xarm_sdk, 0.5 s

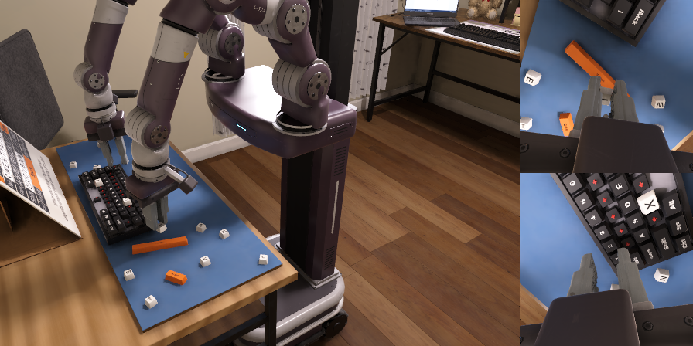R 429 -106 832, -7 4 -100, 94 -34 -8, 25. L 435 197 836, 4 -9 -100, -95 -31 -1, 15. Base. Camera 622 906 1399, -45 -71 -54, -84 54 -1
right.set_servo_cartesian([429.0, -105.8, 832.4, -175.5, -0.6, 69.9])
right.set_gripper_position(230)
left.set_servo_cartesian([434.9, 196.8, 836.0, -179.5, -5.6, -72.1])
left.set_gripper_position(132)
base.move(0.0, 0.0, 0.0)

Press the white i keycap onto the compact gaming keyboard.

right.set_servo_cartesian([302.6, -181.5, 826.7, -177.4, 14.9, 31.4])
left.set_servo_cartesian([452.3, 48.5, 838.2, -179.6, -6.1, -87.6])
left.set_gripper_position(106)
base.move(0.1, -0.1, 0.0)
